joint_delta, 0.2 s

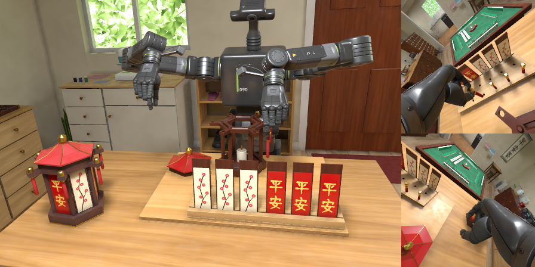R joints 123 66 -95 108 -100 76 -137, 509 -314 288, 6 0 -100, 100 1 6, 19, tips 15 23 124, 15 71 126, 7 43 74, -10 40 66, -22 39 60. L joints 115 27 -100 95 69 -73 73, 578 70 226, 7 0 -100, -100 -1 -7, 2, tips 15 -35 124, 15 -61 125, 7 -44 68, -10 -40 59, -21 -39 54. Torso joints 240. Base. Camera 1505 74 589, -91 -21 -37, -20 98 -6

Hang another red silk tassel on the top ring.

R501500501500500501500499t500500500i499499500m500500500r500500500l500500500 L552485531512555446503498t501491497i501509497m500500497r500499498l500499499 B500500500
